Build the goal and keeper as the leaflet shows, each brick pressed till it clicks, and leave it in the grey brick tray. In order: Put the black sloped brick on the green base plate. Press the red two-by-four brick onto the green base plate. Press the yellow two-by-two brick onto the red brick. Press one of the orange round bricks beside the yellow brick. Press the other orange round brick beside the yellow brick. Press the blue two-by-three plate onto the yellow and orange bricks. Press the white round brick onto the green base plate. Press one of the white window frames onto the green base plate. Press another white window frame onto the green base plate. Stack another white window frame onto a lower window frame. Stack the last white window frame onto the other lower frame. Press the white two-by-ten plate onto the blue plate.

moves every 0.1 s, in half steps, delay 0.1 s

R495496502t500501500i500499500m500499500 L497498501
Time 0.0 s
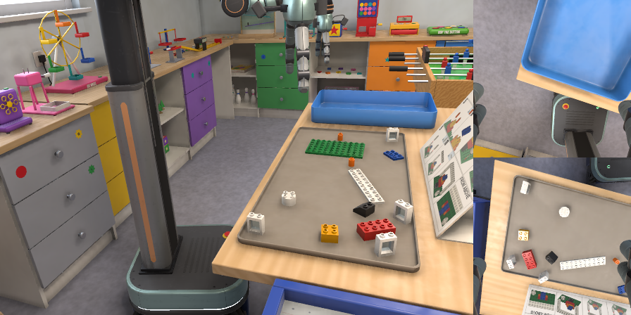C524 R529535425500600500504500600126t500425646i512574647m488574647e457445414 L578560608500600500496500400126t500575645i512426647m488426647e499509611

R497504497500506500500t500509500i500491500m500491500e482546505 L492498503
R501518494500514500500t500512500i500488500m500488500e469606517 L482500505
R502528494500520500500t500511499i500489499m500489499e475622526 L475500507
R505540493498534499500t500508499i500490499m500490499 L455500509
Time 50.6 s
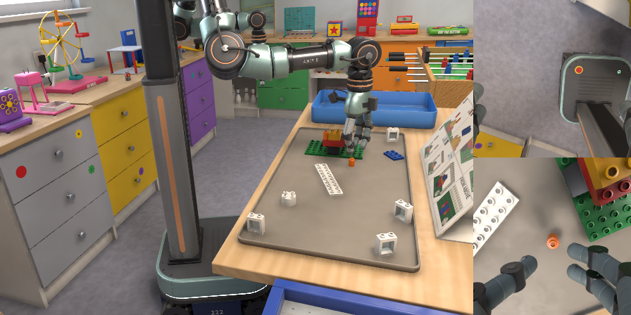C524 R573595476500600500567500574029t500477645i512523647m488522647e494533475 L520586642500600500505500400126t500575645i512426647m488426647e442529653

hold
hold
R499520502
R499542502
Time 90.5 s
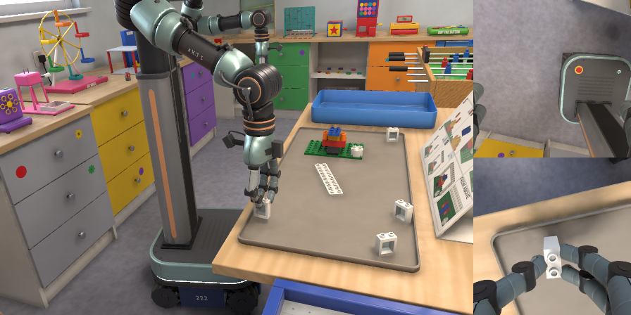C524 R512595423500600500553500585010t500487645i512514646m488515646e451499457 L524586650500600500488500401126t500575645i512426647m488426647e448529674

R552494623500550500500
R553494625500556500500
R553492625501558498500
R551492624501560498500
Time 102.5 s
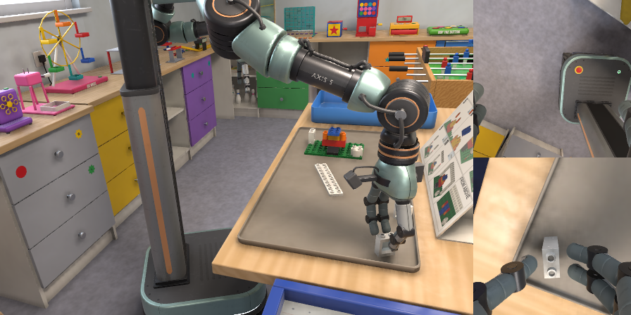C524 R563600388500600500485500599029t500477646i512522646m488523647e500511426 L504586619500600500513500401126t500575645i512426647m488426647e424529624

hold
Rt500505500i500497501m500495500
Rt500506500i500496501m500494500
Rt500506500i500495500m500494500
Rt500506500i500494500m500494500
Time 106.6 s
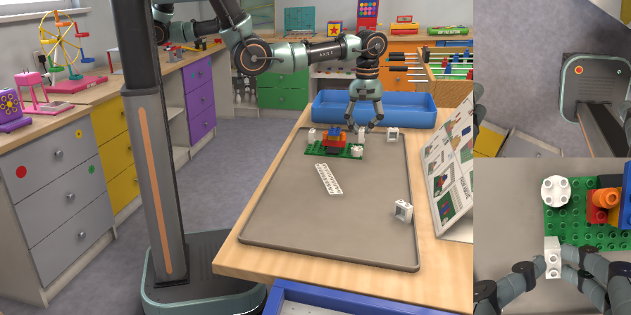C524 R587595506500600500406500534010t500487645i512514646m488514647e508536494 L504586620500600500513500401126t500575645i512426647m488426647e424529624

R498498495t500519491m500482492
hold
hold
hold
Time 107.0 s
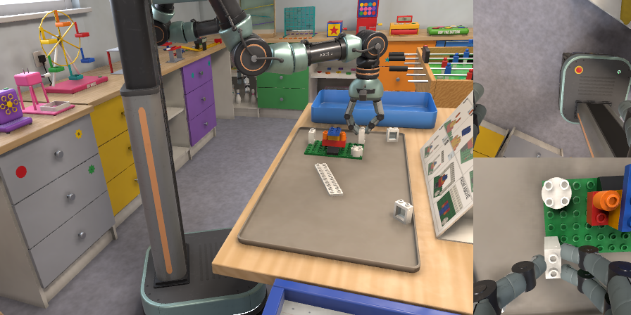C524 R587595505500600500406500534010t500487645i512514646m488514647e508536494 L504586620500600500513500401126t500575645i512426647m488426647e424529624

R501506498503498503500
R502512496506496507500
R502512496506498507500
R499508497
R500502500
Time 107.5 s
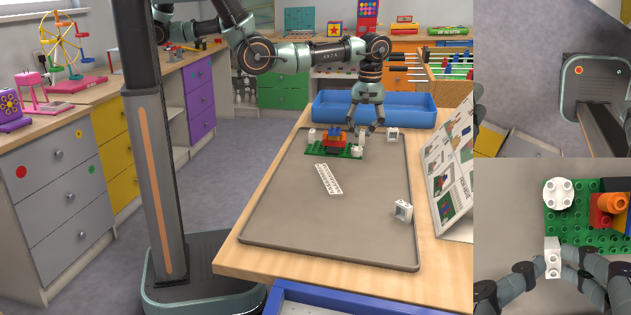C524 R587597505496600503406495533010t500487645i512514646m488514647e511535492 L504586620500600500513500401126t500575645i512426647m488426647e424529624

R500500500
hold
R499500502
R497500501
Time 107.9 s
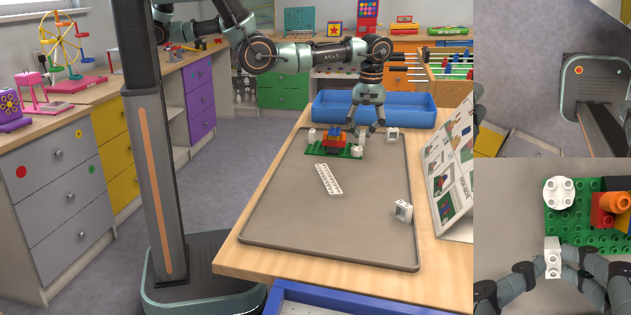C524 R587598505496600503406495533010t500487645i512514646m488514647e511535492 L503586620500600500513500401126t500575645i512426647m488426647e424529624

R495500502
R494502499
R494502498
R498502495
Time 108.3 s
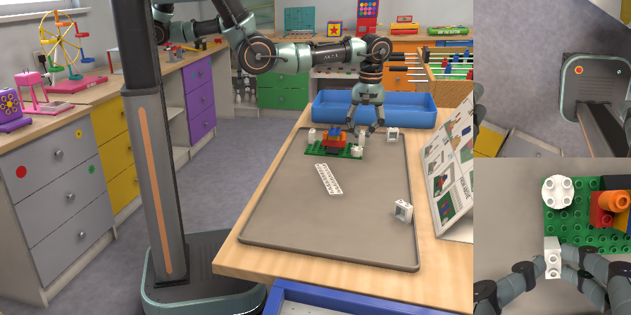C524 R587598505496600503406495533010t500487645i512514646m488514647e511535492 L504586620500600500513500401126t500575645i512426647m488426647e424529624

hold
R501500498
R503500499
R500500500
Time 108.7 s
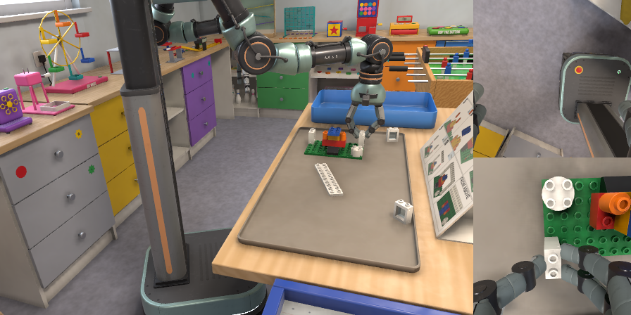C524 R587598505496600503406495533010t500487645i512514646m488514647e511535492 L503586620500600500513500401126t500575645i512426647m488426647e424529624

R498502499
R498506499
R498512499
R498514499
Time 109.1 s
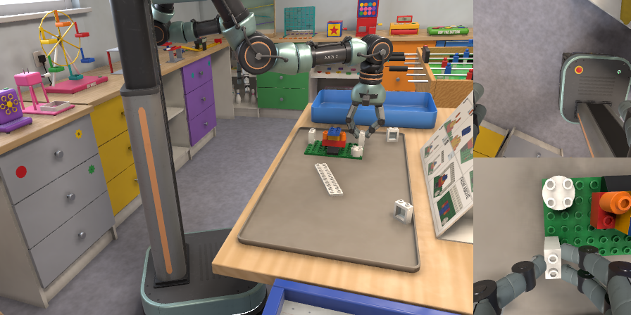C524 R587598505496600503406495533010t500487645i512514646m488514647e511535492 L503586620500600500513500401126t500575645i512426647m488426647e424529624

R498512499
hold
hold
R499506497t500515493i500488495m500486494
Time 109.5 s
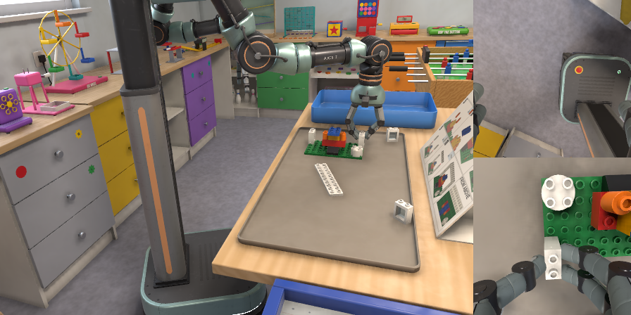C524 R587599505496600503406495533010t500487645i512514646m488514646e511535492 L503586620500600500513500401126t500575645i512426647m488426647e424529624

R499502497t500505498i500496498m500495498
R500500500t500499500i500501500m500501500
R498498499t500498500i500502500m500502500
R498494499t500497500i500502500m500503500
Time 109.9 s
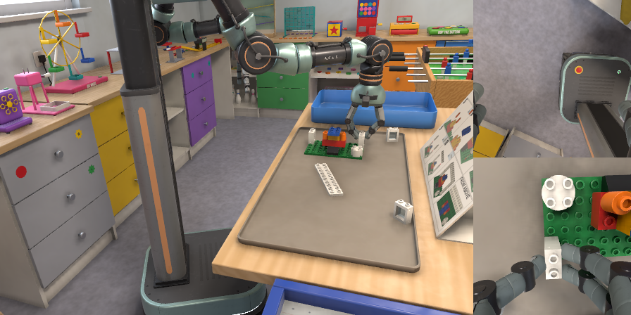C524 R587599505495600503406495533013t500486645i512516646m488515647e511535492 L504586620500600500513500401126t500575645i512426647m488426647e424529624

R498490499t500496500i500503500m500503500
R498482499t500492500i500506500m500506500
R498478499i500505500
R498474499
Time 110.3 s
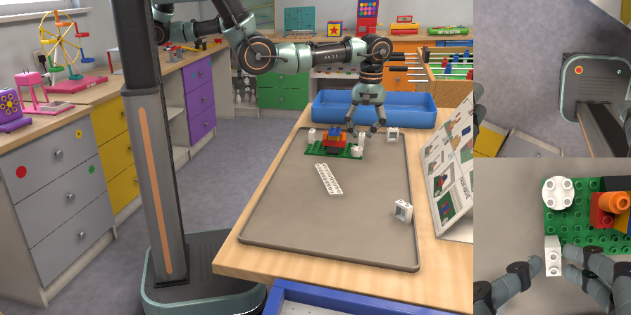C524 R587596505496600503406495533026t500478645i512521646m488521647e511535492 L504586620500600500513500401126t500575645i512426647m488426647e424529624

R500472496500504500500
R510474476498526499500
R520480454498550499500
R525482443499568497500
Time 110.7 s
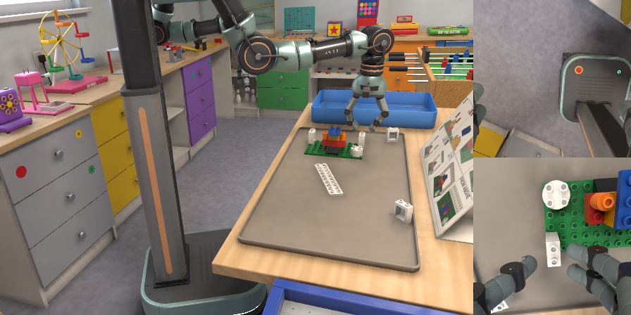C524 R588591502497600503410496544029t500477645i512522646m488522647e512534489 L504586620500600500513500401126t500575645i512426647m488426647e424529624

R520486448499574497500
R518486453498574499500
R516484457498576499500
R518484458498576499500
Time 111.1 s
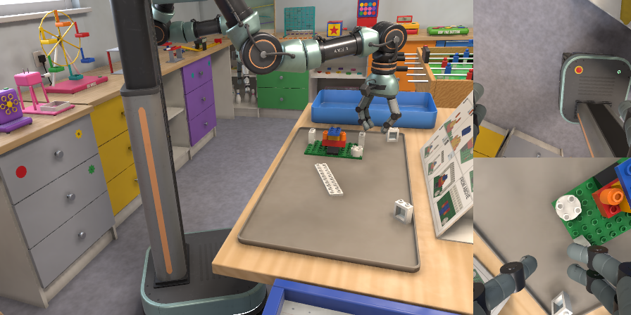C524 R593588491499600503445497583029t500477645i512522646m488522647e515533481 L504586619500600500513500401126t500575645i512426647m488426647e424529624

R519486456498576499500
R518486453498574499500
R520484450498574499500
R520484454497562501500
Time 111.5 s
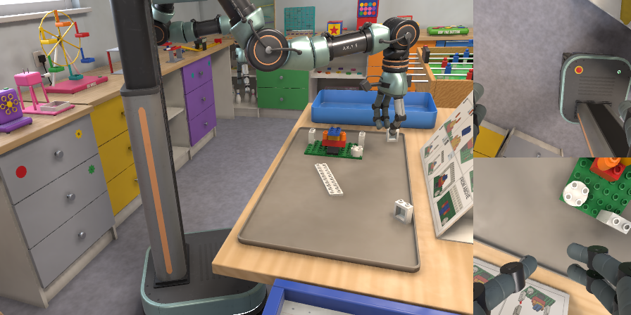C524 R597586482501600501497499600029t500477645i512522646m488522647e518531475 L504586620500600500513500401126t500575645i512426647m488426647e424529624

R517486460497546501500
R510490476498526499500
R501496492
hold
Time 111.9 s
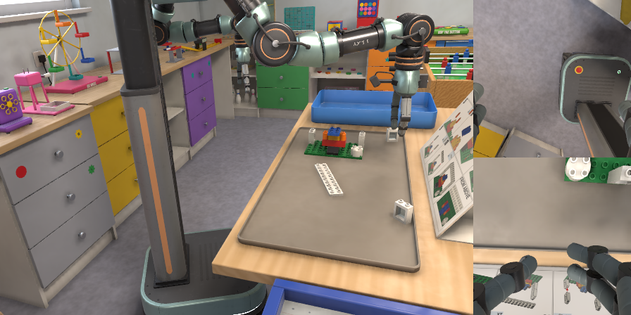C524 R601584475501600500525500597029t500477645i512522646m488522647e521528472 L504586619500600500513500401126t500575645i512426647m488426647e424529624

hold
hold
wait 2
R497500501
hold
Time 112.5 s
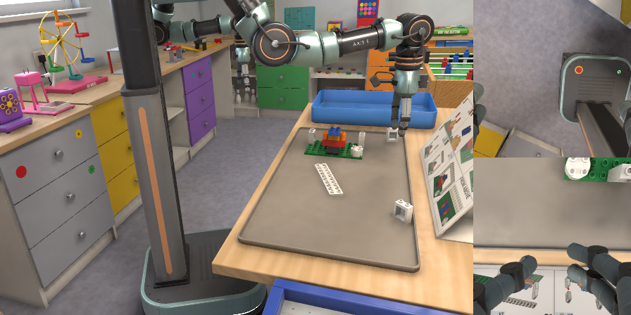C524 R601584475501600500525500597029t500477645i512522646m488522647e521529472 L504586620500600500513500401126t500575645i512426647m488426647e424529624

R497498501
hold
hold
B501503505
B504510519
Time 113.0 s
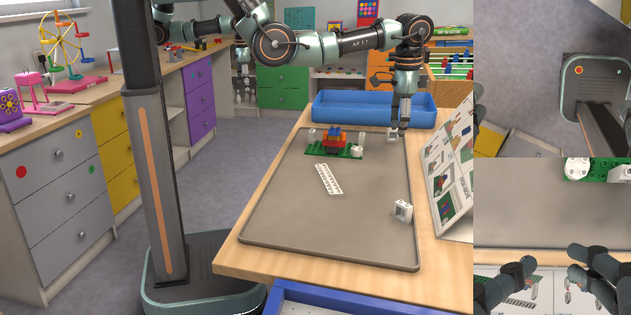C524 R601584476501600500525500597029t500477645i512522646m488522647e521529473 L503586620500600500514500401126t500575645i512426647m488426647e424529624

B507520538
B509527550
B509528551
B508523542
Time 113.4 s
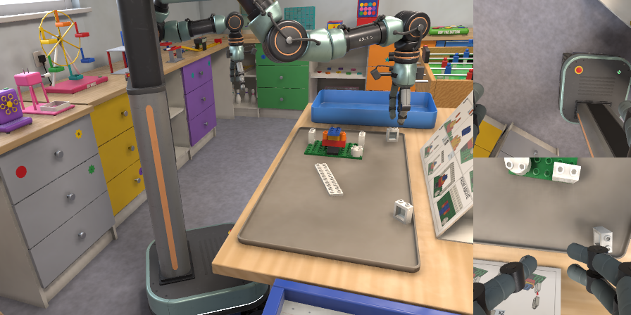C524 R610584506501600500512500599029t500477645i512522646m488522647e531529492 L495586636500600500526500403126t500575645i512426647m488426647e415529631

B505513525
hold
hold
hold
